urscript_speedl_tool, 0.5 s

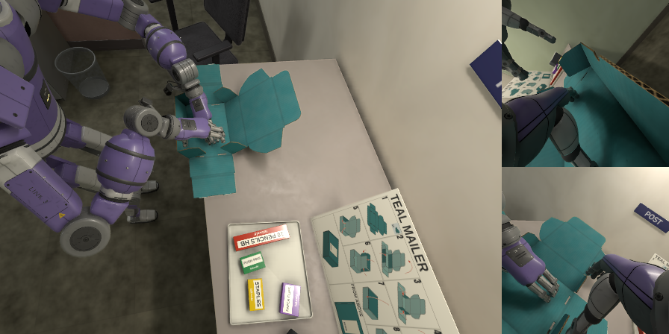R -93 675 402, 14 99 8, 94 -16 30, 96, tips 16 -12 123, 21 106 124, 4 106 125, -13 107 121. L -93 812 542, 34 94 5, -22 3 97, 96, tips 15 37 105, 21 -130 107, 4 -131 108, -12 -131 104. Base. Camera 810, 8 91 41, 100 -9 0

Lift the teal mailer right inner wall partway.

speedl(in_tool([-0.088, -0.066, -0.022, -0.67, 0.07, -0.28]), a=5) # right
rq_move(0) # right
set_thumb([0.000, 0.000, 0.000]) # right
set_index([0.000, 0.000, 0.000]) # right
set_middle([0.000, 0.000, 0.000]) # right
set_ring([0.000, 0.000, 0.000]) # right
speedl(in_tool([0.000, 0.000, 0.000, 0.00, 0.00, 0.00]), a=5) # left
rq_move(0) # left
set_thumb([0.000, 0.000, 0.000]) # left
set_index([0.000, 0.000, 0.000]) # left
set_middle([0.000, 0.000, 0.000]) # left
set_ring([0.000, 0.000, 0.000]) # left
set_base([0.000, 0.000, 0.000])
